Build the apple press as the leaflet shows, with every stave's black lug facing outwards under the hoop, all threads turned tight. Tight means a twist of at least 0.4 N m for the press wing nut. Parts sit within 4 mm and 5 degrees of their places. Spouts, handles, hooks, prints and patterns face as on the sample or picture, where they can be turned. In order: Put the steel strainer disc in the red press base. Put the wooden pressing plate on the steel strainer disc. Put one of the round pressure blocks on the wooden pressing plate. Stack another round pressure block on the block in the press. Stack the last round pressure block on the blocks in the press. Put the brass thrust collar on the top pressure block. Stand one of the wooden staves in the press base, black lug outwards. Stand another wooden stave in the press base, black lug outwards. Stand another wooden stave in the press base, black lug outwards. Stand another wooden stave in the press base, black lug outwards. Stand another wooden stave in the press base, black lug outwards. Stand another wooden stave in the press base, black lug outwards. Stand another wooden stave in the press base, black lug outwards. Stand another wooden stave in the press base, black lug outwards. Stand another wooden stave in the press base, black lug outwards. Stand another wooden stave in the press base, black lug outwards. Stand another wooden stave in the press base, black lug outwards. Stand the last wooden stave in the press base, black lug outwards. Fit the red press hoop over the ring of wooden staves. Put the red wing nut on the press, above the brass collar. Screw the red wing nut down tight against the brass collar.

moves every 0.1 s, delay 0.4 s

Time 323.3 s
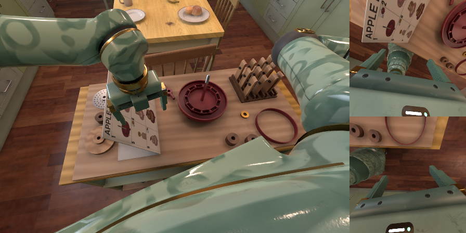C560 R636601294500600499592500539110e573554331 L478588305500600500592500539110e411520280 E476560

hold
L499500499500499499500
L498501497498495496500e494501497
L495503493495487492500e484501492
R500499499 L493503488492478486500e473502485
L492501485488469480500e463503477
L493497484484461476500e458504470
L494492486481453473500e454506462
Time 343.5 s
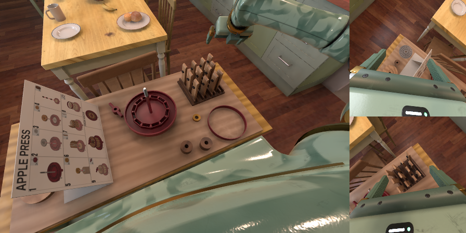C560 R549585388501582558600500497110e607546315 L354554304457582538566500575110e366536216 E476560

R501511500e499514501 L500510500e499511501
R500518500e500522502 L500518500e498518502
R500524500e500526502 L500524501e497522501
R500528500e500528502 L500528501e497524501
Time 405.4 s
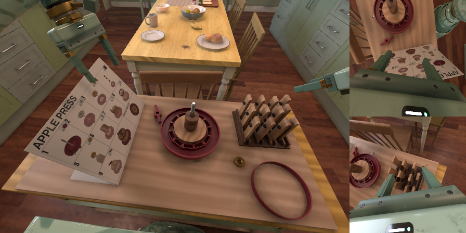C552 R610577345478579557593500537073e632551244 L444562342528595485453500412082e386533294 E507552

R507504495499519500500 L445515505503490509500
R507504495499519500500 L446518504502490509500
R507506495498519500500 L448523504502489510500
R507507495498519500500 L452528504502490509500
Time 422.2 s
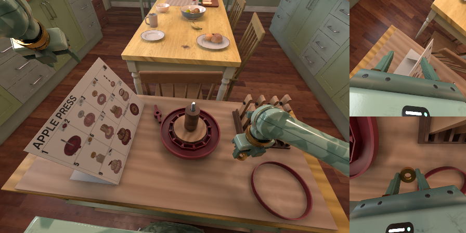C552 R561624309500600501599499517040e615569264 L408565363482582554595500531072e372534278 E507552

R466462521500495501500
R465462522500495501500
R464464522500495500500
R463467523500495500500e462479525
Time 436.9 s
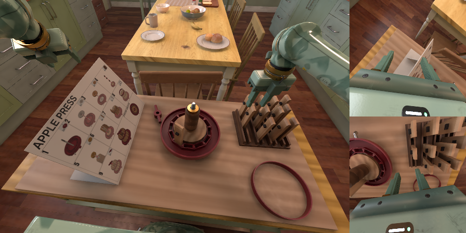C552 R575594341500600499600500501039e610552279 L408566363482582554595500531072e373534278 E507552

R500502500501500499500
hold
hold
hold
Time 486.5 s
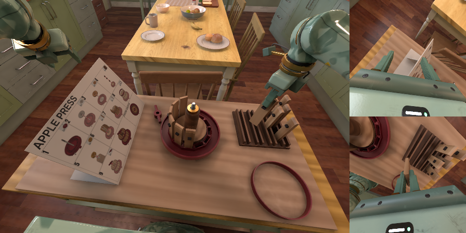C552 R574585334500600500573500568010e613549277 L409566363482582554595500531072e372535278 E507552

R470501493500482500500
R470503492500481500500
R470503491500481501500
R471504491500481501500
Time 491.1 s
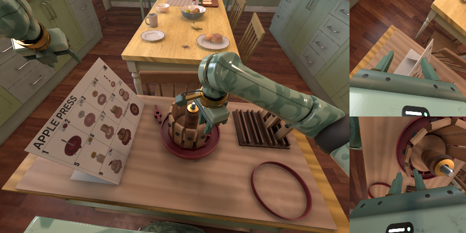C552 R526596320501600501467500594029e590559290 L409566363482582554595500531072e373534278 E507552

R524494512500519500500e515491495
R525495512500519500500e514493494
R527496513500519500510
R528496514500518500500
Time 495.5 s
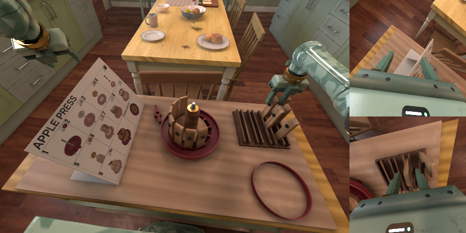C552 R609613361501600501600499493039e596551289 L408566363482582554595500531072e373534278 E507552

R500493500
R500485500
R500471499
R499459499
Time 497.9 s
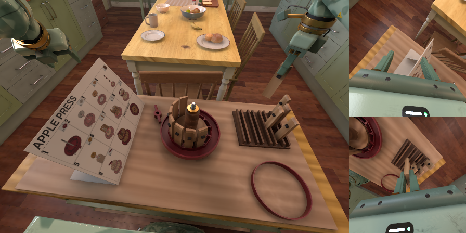C552 R588568354500600501563499578010e604538287 L408566363482582554595500531072e372534278 E507552

R483498493500481501500e500496501
R482499493500481500500
R482499493500481500500
R482499493500481500500
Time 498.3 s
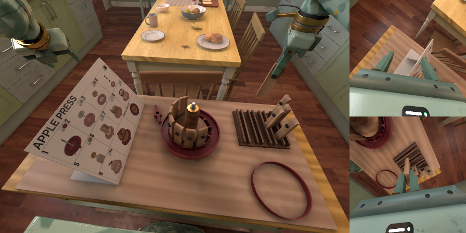C552 R581567351500600501538499592010e604536287 L408566363482582554595500531072e373534278 E507552

R482500493500481500500e498499501
R482501493500481500500e498498501
R482502493500481500500
R482503492500482501500
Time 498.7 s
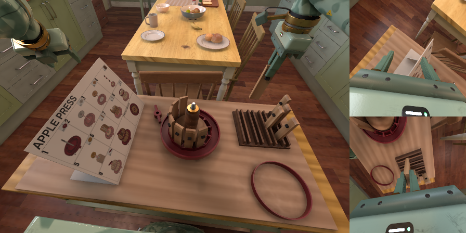C552 R573567348500600500511500599010e603536287 L408566363482582554595500531072e373534278 E507552

R483504493500481501500
R484504493500481500500e497501502
R484504493500482500500e497500502
R483505493500481500500
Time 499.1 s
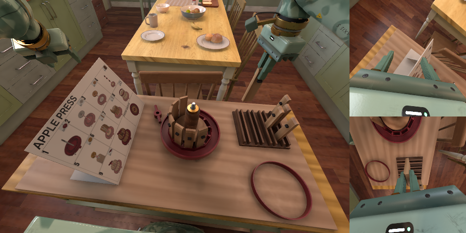C552 R565568345500600500482500598010e602536288 L408566363482582554595500531072e373534278 E507552

R483506494500481500500
R484507494500481500500
R485508494500481500500e496506502
R485508493500481500500e496505502
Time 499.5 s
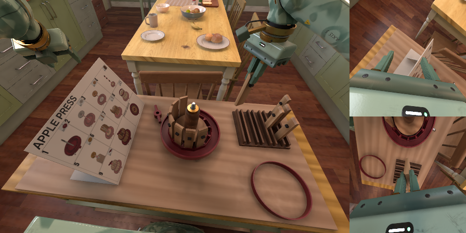C552 R559569343500600500459500591010e601537289 L408566363482582554595500531072e373534278 E507552

R487509494500481500500e495509502
R487510494500481501500
R487511495500481501500
R487512495501481500500
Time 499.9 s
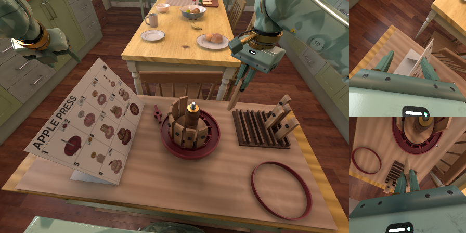C552 R552572341500600500435500576010e598540290 L409566363482582554595500531072e373534278 E507552

R487514495501481500500e494511501
R487518494500481500500e494512500
R487523494500481500500
R487529495500483500500
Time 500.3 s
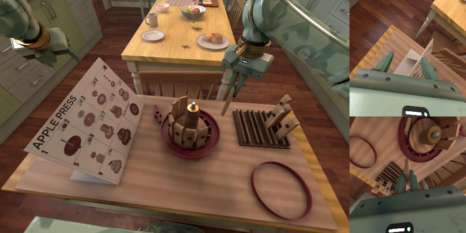C552 R546577338499600500414500552010e595546291 L408565363482582554595500531072e372534278 E507552

R490532496500487500500
R494530497501492500500
R497520498501496500500
R499509499
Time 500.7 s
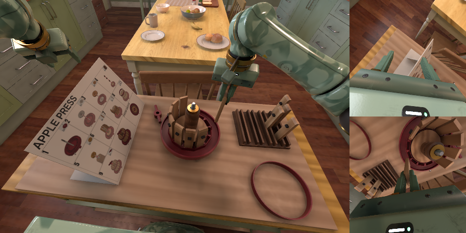C552 R540587336500600500403500525010e591554291 L408566363482582554595500531072e373534278 E507552

hold
hold
hold
R501504499
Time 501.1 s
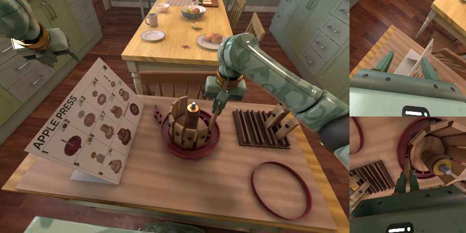C552 R538597335500600500401500515010e589562289 L408566363482582554595500531072e372534278 E507552

R501508498500499499500
R501511498
R500512498
R500513499
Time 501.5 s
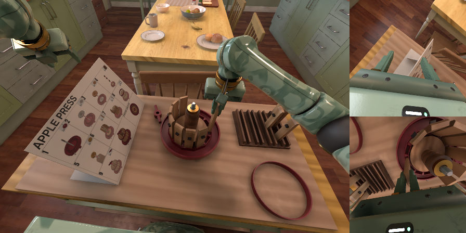C552 R538598335500600500401500515010e589563289 L409566363482582554595500531072e373534278 E507552

R500512499
R500511500
R500510500e496510497
R500505500e497507498
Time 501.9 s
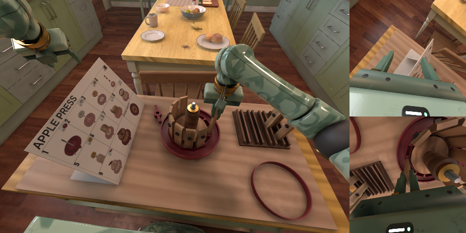C552 R538604335501600500401501514010e589566287 L409566363482582554595500531072e373534278 E507552

R500502499500500500500
hold
hold
R500503499500500500519
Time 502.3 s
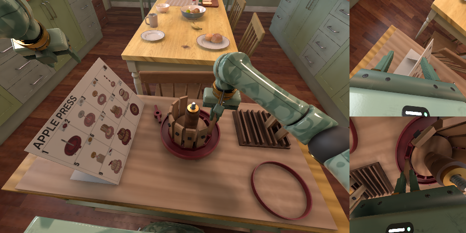C552 R538607335501600500401501514010e588569286 L409566363482582554595500531072e373534278 E507552

hold
hold
hold
R500495499
R500490500
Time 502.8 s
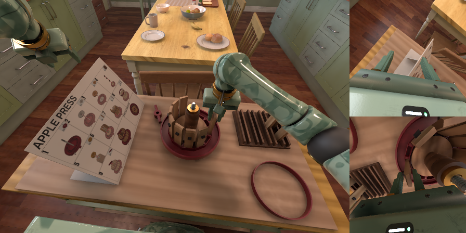C552 R538608335501600500401501514029e588570286 L408566363482582554595500531072e373534278 E507552

R500483500
R501476500
R508475501
R521480503
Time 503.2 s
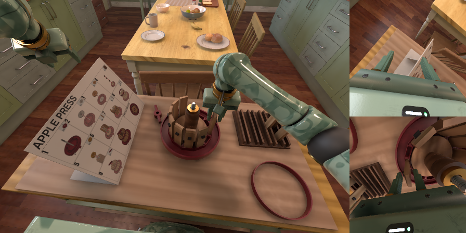C552 R538606335501600500401501514029e588568287 L408566363482582554595500531072e372534278 E507552

R535486505500499500493
R547491507500498500500e524497488
R553494508e524501485
R554497508500499501500
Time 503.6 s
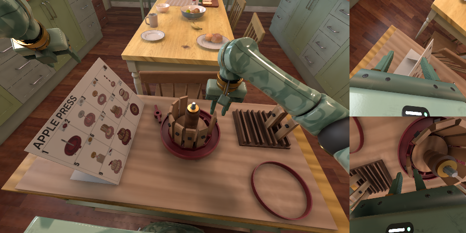C552 R542597335501600500401501514029e592561288 L409566363482582554595500531072e373534278 E507552

R554498509500499501500
R554500509500498500500
R554502508e516497488
R553503508e514497489
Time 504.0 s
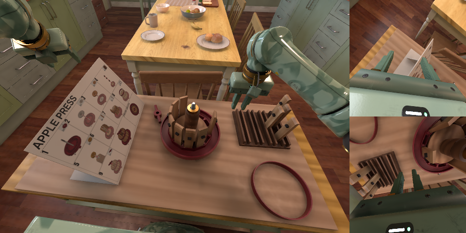C552 R560594338501600500401501512022e600560284 L408566363482582554595500531072e372534278 E507552

R553504508501499500500
R552507508501498500500
R545509507
R533511505
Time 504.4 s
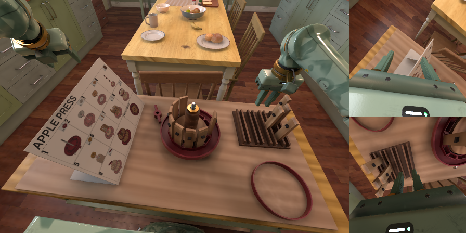C552 R586594342500600499401500510022e609560277 L408566363482582554595500531072e372534278 E507552

R520510503500499499500
R508506502
hold
hold
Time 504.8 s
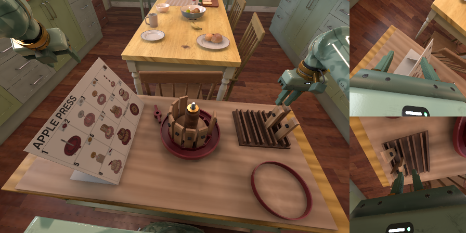C552 R605598345499600500400499509022e610561275 L408566363482582554595500531072e372534278 E507552

R499500500
hold
hold
hold
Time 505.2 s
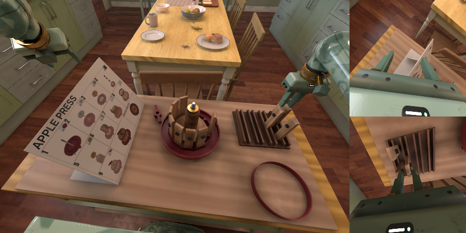C552 R607600346500600499400500508022e610561276 L408566363482582554595500531072e372534278 E507552

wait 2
R500505499
R500511499
R501520498
R501526498501500499500
R500523499
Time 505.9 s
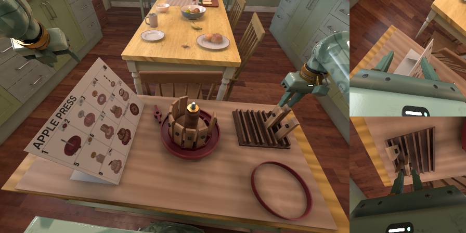C552 R607600346500600500400500508022e610562276 L408566363482582554595500531072e372534278 E507552

R500515499
R500507499
hold
hold
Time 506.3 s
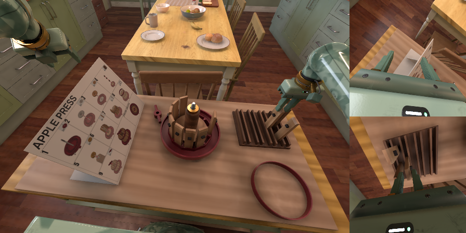C552 R607609345501600500400501508022e608567274 L408566363482582554595500531072e372534278 E507552

R500499499500500499477
hold
hold
hold
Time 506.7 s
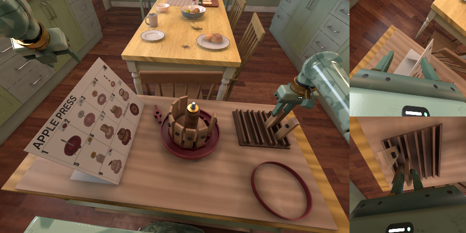C552 R607612345501600500400501508022e608568273 L408566363482582554595500531072e372534278 E507552

R500499500
R500493500
R500484500500500500500
R500470500
R498460500500501500500
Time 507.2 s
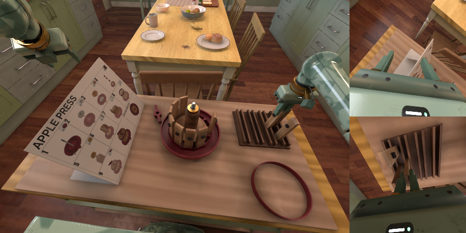C552 R607612345502600500400502508010e608568273 L408566363482582554595500531072e373534278 E507552

R489458501499506500500
R479464502499512501500
R473472504500517501500
R471481504500519500500
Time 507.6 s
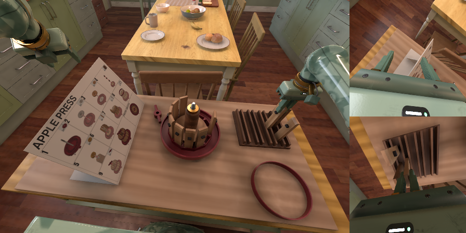C552 R607603345502600500400502508010e610562275 L408566363482582554595500531072e372534278 E507552

R469486504499519500500
R467489504500519501500
R465491505500520501500
R464493505500520500500
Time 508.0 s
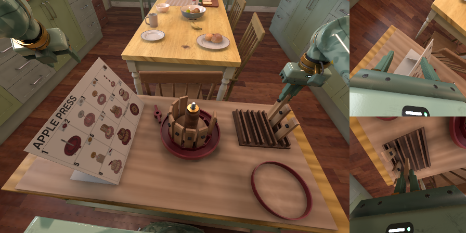C552 R600591346501600500403501523010e610556278 L408566363482582554595500531072e373534278 E507552

R462495505500519500500
R460496505500519500500
R459498505500520501500
R459499505500520501500
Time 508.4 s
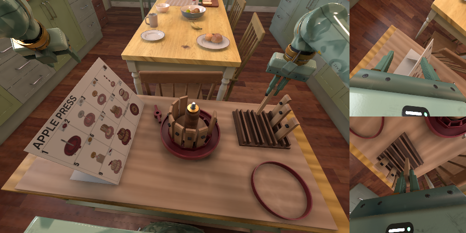C552 R584586349501600500415501553010e605550284 L408566363482582554595500531072e372534278 E507552

R458500506500519500500
R458501506500519500500e473498514
R459503505500520500500
R460504505500520500500
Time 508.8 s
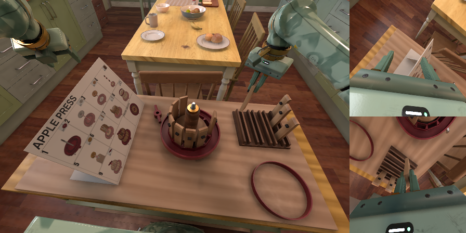C552 R567585351500600500434501575010e597547290 L409566363482582554595500531072e373534278 E507552

R462504505501519500500
R464506505501519500500
R467507505500519500500
R468508504500519501500
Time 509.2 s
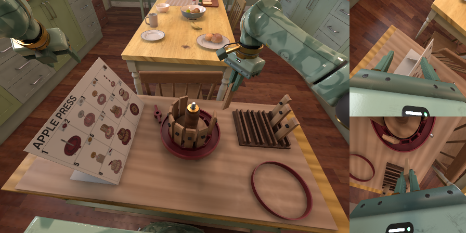C552 R551586354501600499455501589010e588546294 L409566363482582554595500531072e373534278 E507552

R469510504501519500500
R471513503501519500500
R475516503500516500500
R481517502500511500500
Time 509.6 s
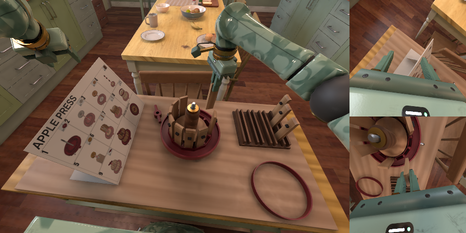C552 R534589357500600499486501599010e574545299 L408565363482582554595500531072e373534278 E507552

R489513501501506500500
R496507500
R499503500500501501500
hold
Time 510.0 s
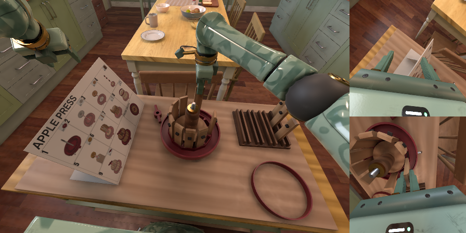C552 R523595358500600499511501599010e563546300 L409566363482582554595500531072e373534278 E507552

R500499499
hold
hold
hold
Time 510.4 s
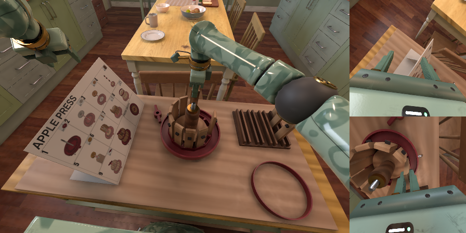C552 R520598359500600500516500599010e562547300 L408565363482582554595500531072e372534278 E507552

R499502500500499499500
R499506500501499498500
R498509500
R499510500
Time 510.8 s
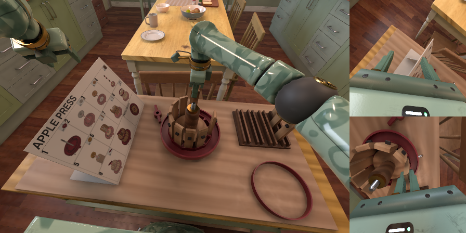C552 R520598358500600500515500599010e562547300 L408565363482582554595500531072e373534278 E507552

R500510500
R501511499
R500510499
R500507499
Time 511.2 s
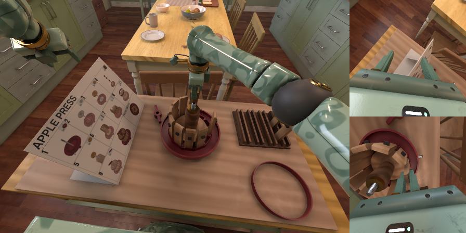C552 R520602359502600501515499599010e561549299 L408566363482582554595500531072e373534278 E507552

R500504499
hold
hold
R500499500500500500519
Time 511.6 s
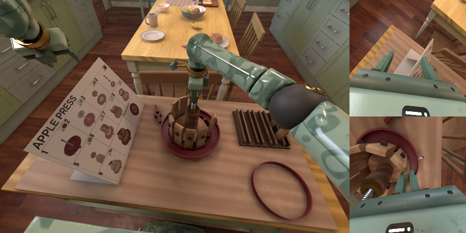C552 R520606359502600501515499599010e560551299 L408565363482582554595500531072e373534278 E507552

hold
hold
R500500499
R501499499
R501494499
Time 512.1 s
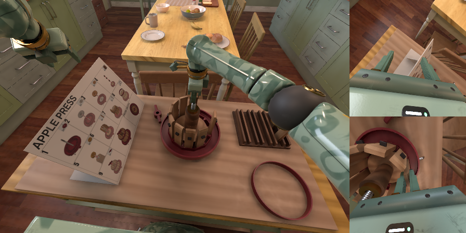C552 R520606359502600501515499599029e560551299 L408566363482582554595500531072e373534278 E507552

R500486499
R500477500
R503471501500501500500
R513472504500506502500
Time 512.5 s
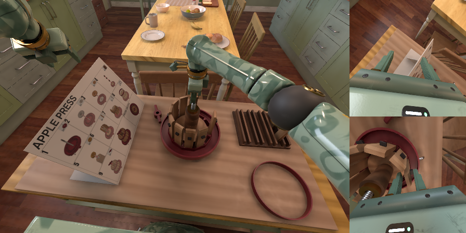C552 R520607359502600501515499599029e560551299 L408566363482582554595500531072e373534278 E507552

R524477507500511504500
R531484509501514505500
R534488509502516506500
R536492509502518506500
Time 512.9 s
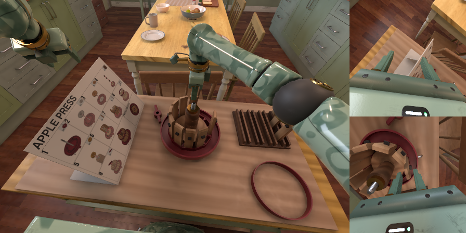C552 R521598359502600501515499599029e562547300 L408566363482582554595500531072e373534278 E507552

R538494509502518506510
R541495508503517506500
R543495507503517506500
R545497506503517505500
